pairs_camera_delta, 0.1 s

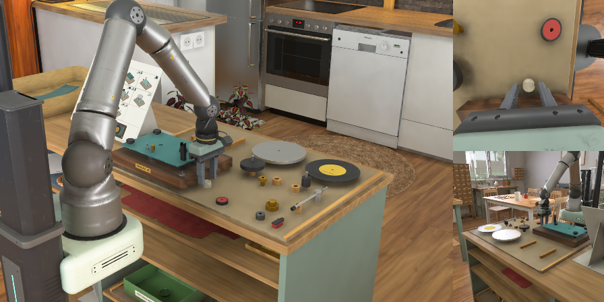R -59 81 1749, -1 92 38, -66 28 -70, 42. Base. Camera 784, 1 -92 -38

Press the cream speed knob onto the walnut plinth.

position x=+0 y=+11 z=+4 rotation rx=+0.2 ry=+0.1 rz=+0.0 | base forward=+0 left=+0 turn_left=+0.0
